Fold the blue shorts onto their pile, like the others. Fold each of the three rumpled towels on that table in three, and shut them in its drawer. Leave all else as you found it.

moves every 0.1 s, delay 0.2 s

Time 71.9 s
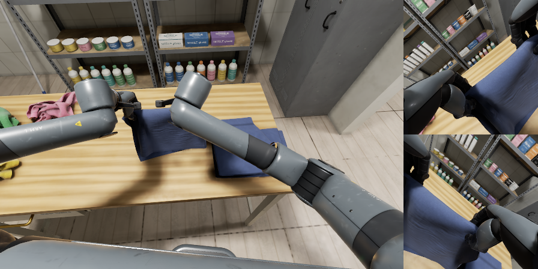C555 R489629361500600499488501599004t518541621i525561624m506561624r487557621e563600286 L442628357500600499504499400003t518457620i525438624m506438624r486441621e379562269 E505555

R508466507i499483494r500499500e503485512 L506465508
R516466512500500500500m500492497 L513465513
R523466516 L520466517500499500500
R529471519 L526471519i499515495
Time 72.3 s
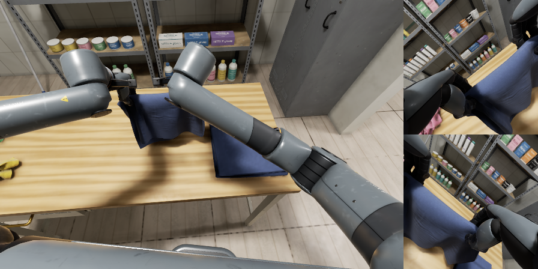C555 R491612363501600499488501599003t518542622i525561624m506562624r487557621e563595291 L443610360500600499504499400003t518457620i525438624m506438624r486441621e379554271 E505555

R532478519500500500500r500499500 L530477519
R533487516 L531486517t502480491
R533495513 L530494514
R533499512 L530499512
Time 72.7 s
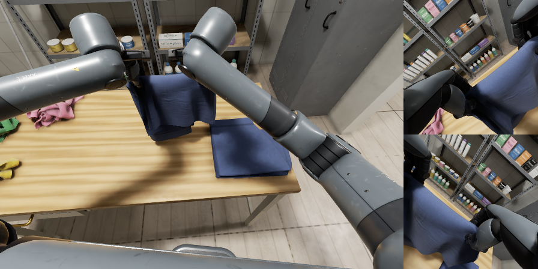C555 R500600370500600499488501599003t518542622i525561625m506561624r487557621e567589294 L452599366500600499505499400003t518457621i525438624m506438624r486441621e385558283 E505555

R534500512 L530500511m500508497r500502500
R535500511m500492497 L532500511
R536500511 L533500511i499516494
R538501511 L534500511e528504522
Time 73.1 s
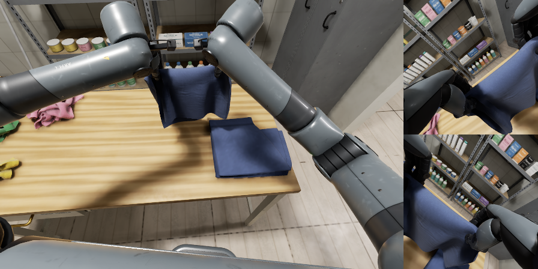C555 R515598376500600499487501599003t518542622i525561625m506561624r487556621e574589293 L468596372500600499504498400003t518457621i525438624m506438624r486441621e395563294 E505555

R539501511t503523489 L536501511t502479490e529502521
R540501511 L537501511e531501520
R541501511 L538501511
R542501510 L539500511
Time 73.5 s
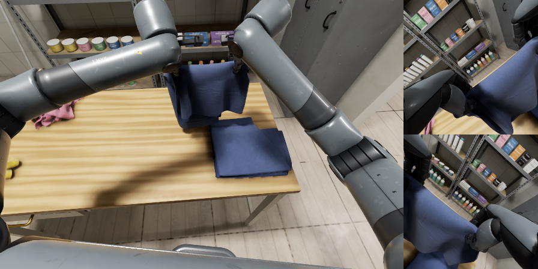C555 R530598380500600499487501599003t518542622i525561625m506561624r487556621e581588291 L483596377500600498504498400003t518457621i525438624m506438624r486442622e407565303 E505555

R544502510i499482493 L541501510
R546502509 L542501509
R545501508 L542502508
R542501507 L539501507e535495509
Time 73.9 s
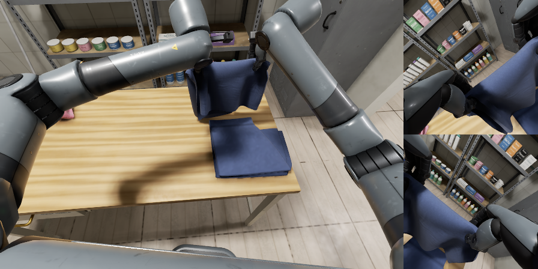C555 R547599385500600499487501599003t518542622i525561625m506561624r487556621e587587288 L500597381500600498504498400003t518457621i525438624m506438624r486442622e422565311 E505555

R537502506 L533501506
R528502504 L525501504
R519501503 L516501503
R510500501 L507500502
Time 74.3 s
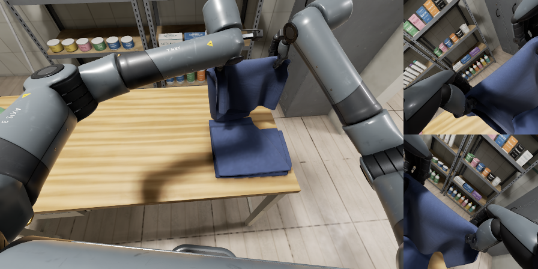C555 R564599388500600498487502599003t518542622i525561625m506561624r487556621e592585286 L517597384500600498504498400003t518457621i525438624m506438624r486442622e438564315 E505555

hold
hold
hold
hold
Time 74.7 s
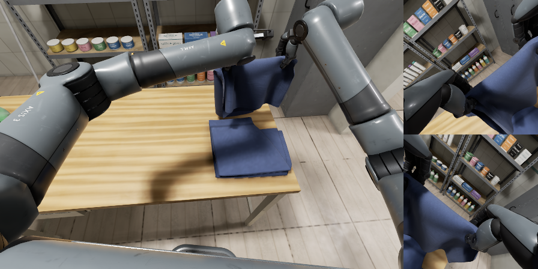C555 R569599388500600499487501599003t518542622i525561625m506561624r487556621e594585285 L522597385500600499504499400003t518457621i525438624m506438624r486442622e443563316 E505555

L499500500
hold
hold
hold
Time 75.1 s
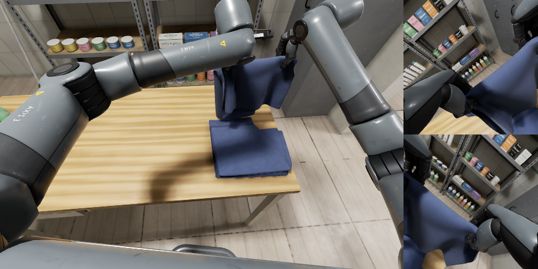C555 R569599388500600499487501599003t518542622i525561625m506561624r487556621e594585285 L522597385500600499504499400003t518457621i525438624m506438624r486442622e442563316 E505555

hold
hold
hold
hold
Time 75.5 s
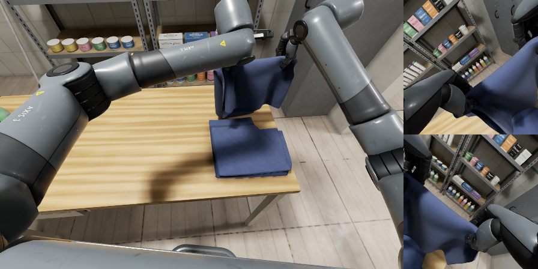C555 R569599388500600499487501599003t518542622i525561625m506561624r487556621e594585285 L522597385500600499504499400003t518457621i525438624m506438624r486442622e443563316 E505555

hold
hold
hold
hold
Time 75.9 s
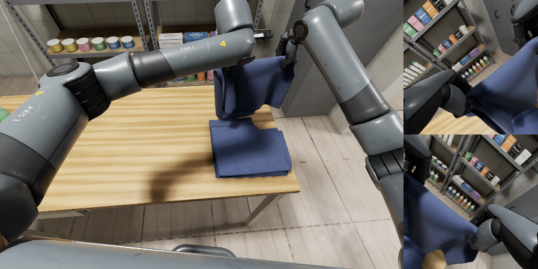C555 R569599388500600499487501599003t518542622i525561625m506561624r487556621e594585285 L522597385500600499504499400003t518457621i525438624m506438624r486442622e442563316 E505555

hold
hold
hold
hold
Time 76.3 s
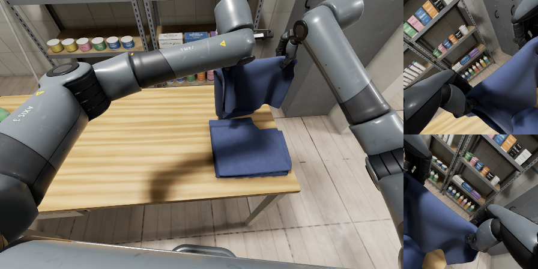C555 R569599388500600499487501599003t518542622i525561625m506561624r487556621e594585285 L522597385500600499504499400003t518457621i525438624m506438624r486442622e443563316 E505555

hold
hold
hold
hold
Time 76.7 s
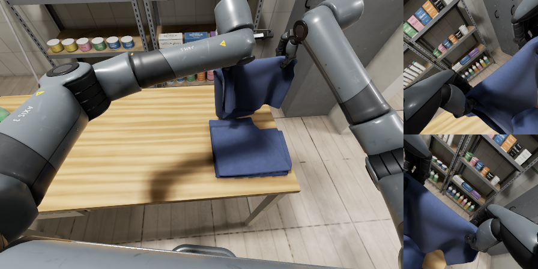C555 R569599388500600499487501599003t518542622i525561625m506561624r487556621e594585285 L522597385500600499504499400003t518457621i525438624m506438624r486442622e443563316 E505555

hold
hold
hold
R501500501 L499500501
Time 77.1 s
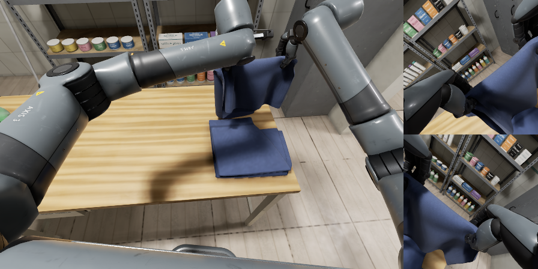C555 R569599388500600499487501599003t518542622i525561625m506561624r487556621e594585285 L522597385500600499504499400003t518457621i525438624m506438624r486442622e442563316 E505555

R500501505 L497501505
R499503510501500500500 L496502510
R497505514 L495505514
R496508515 L494508515501500500500
R497512510502500500500 L495512510502500500500
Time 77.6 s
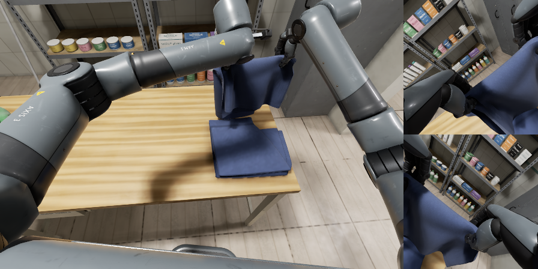C555 R568600391500600499487501599003t518542622i525561625m506561624r487556621e593584286 L521598387500600499504499400003t518457621i525438624m506438624r486442622e443563316 E505555

R499516503503501500500 L497515503503500500500
R501519494504501500500e507512487 L499519494503500500500
R502521488504500501500 L500521487504500500500
R503521485505500501500 L501520484505500501500
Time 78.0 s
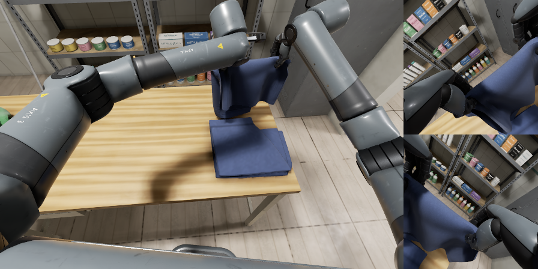C555 R567604395500600501487499599003t518542622i525561625m506561624r487556621e591585287 L520603391500600501504501400003t518457621i525438624m506438624r486442622e444565315 E505555

R503519483506500500500 L501519483506500501500
R503517481507500500500 L501517481507500500500e489510496
R503516479507501501500 L501515478507500500500
R503515478507501501500 L501514477507500501500
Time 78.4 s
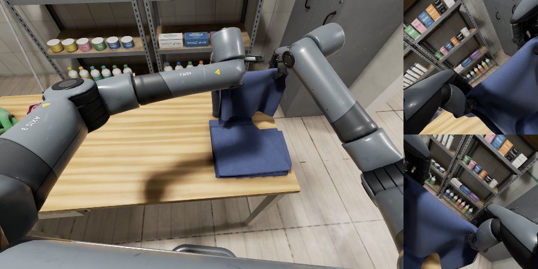C555 R567613389499600508487492599003t518542622i525561625m506561624r487556621e595592278 L520611386500600508504508400003t518457621i525438624m506438624r486442622e439571313 E505555

R503514478507500501500 L501514477507500501500
R503514478507500500500 L501515478507500501500
R503515478507500500500 L501515478507499501500
R503515479507500501500 L501514478507499500500
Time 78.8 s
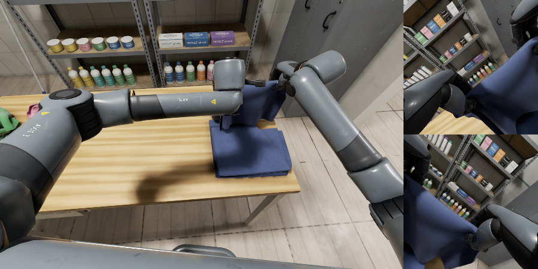C555 R568619381498598519488481597003t518542622i525561625m506561624r487556621e598600266 L521617377499598519504519402003t518457621i525438624m506438624r486442622e435576311 E505555

R503514479507500501500r500499499 L501514478506500500500e496509495
R503514478507501500500 L501514478507500501500e498508496
R503514478507501500500 L501514478507500501500e499510495
R503515478507500501500r500499500 L501515478507500501500e500511494
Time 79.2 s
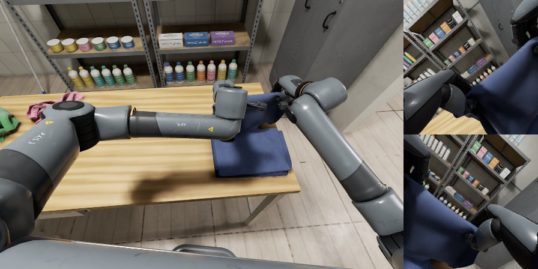C555 R568625372497596529487471595003t518542622i525562625m506561624r487556621e600606252 L521623368499596528504528404002t518457621i525438624m506438624r486442622e433580309 E505555

R503515479507500501500 L501515479507500501500m500509497e501511494
R503516479507500500500 L502516478507500500500e502512494
R503517479507500500500 L501516479507500500500
R503517480507500501500 L501516480507500501500
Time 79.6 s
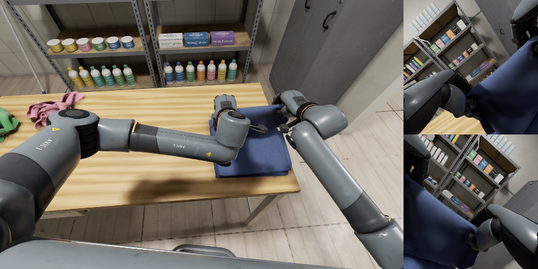C555 R569631363497592539488461591003t518542621i525562625m506562624r487556621e598611238 L522629359497592539503539408002t518456621i525437624m506438624r486442622e434585307 E505555

R503517480507500501500 L501517480507500501500
R503518480507500500500 L501517479507500501500
R503518480508501500500 L500517480507500501500
R502519481508501500500 L500518481507500501500e508510494
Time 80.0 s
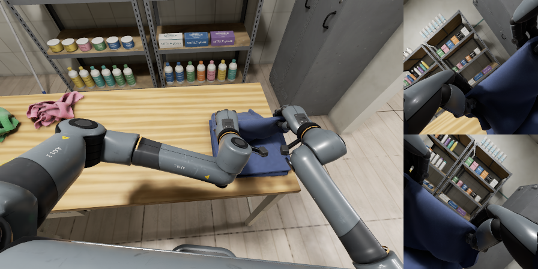C555 R570637355496588548488452587003t518542621i525562625m506562624r487556621e593614224 L523635351497588548503548412002t518456621i525437624m506438624r486442622e435590304 E505555

R502519481507500501500 L500519481508500500500e509510494
R503519481507500501500 L501518481508499500500
R503520481508500500500 L501518481507499501500
R503519482508500500500 L501519481507500501500
